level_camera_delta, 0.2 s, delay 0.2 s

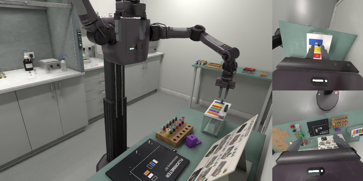R -19 53 679, 0 100 0, 74 0 68, 110. L 584 448 1004, 0 100 0, 80 0 -60, 22. Base. Camera 639, 1 38 92, 100 -2 0

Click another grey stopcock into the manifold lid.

R500500500500500500500 L422498469500501500500 B500500500
